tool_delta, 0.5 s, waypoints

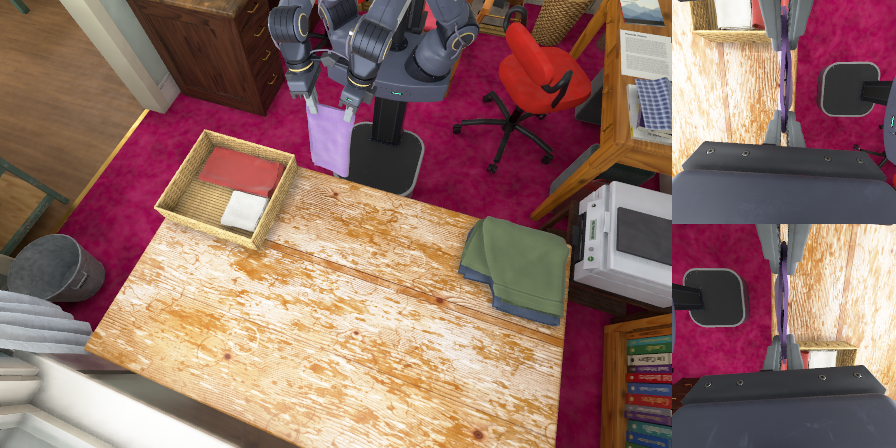R -87 692 668, 16 98 -12, -24 -8 -97, 7. L 9 692 636, -21 98 1, 40 7 92, 7. Base. Camera 1837, -4 91 41, 100 4 0

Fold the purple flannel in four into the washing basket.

R496501501500500500501 L501499502500499500501 B529417500
